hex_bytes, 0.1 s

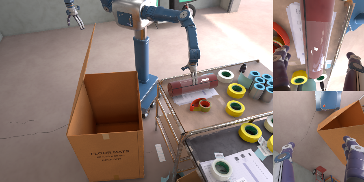R -510 673 1475, 0 100 0, 86 0 -51, 126, tips 0 -75 146, 12 74 147, -12 74 147. L 383 970 1173, 8 97 22, -26 -20 95, 126, tips 0 84 140, 12 -83 141, -12 -83 141. Camera 1915, -2 69 72, 100 4 0

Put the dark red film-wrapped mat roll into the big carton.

8008008008008008000008008008008008008008008008007867DE86D7F77FF813000800800800800800800800800800
